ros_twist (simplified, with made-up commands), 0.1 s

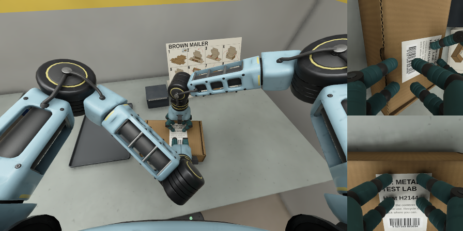R 451 -22 942, 1 0 -100, -1 -100 0, 30, tips 19 -24 131, 19 22 131, -19 23 131, -19 -23 131. L 338 -23 957, 66 -1 -75, 75 0 66, 16, tips 19 15 131, 19 -17 131, -19 -15 131, -19 15 131. Base. Head 0 52. Camera 126 -1 1434, 61 0 -79, 0 -100 0

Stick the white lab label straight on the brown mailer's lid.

right_twist: {linear: {x: 0.000, y: 0.004, z: 0.043}, angular: {x: 0.00, y: 0.00, z: 0.00}}
right_gripper: {position: 0.034}
right_thumb: {thumb_x: 0.000, thumb_y: 0.000, thumb_z: 0.000}
right_index: {index_x: 0.000, index_y: 0.000, index_z: 0.000}
right_middle: {middle_x: 0.000, middle_y: 0.000, middle_z: 0.000}
right_ring: {ring_x: 0.000, ring_y: 0.000, ring_z: 0.000}
left_twist: {linear: {x: -0.014, y: 0.070, z: 0.045}, angular: {x: 0.04, y: 0.44, z: -0.17}}
left_gripper: {position: 0.015}
left_thumb: {thumb_x: 0.000, thumb_y: 0.000, thumb_z: 0.000}
left_index: {index_x: 0.000, index_y: 0.000, index_z: 0.000}
left_middle: {middle_x: 0.000, middle_y: 0.000, middle_z: 0.000}
left_ring: {ring_x: 0.000, ring_y: 0.000, ring_z: 0.000}
cmd_vel: {linear: {x: 0.000, y: 0.000}, angular: {z: 0.00}}
head: {pan: 0.00, tilt: 0.00}
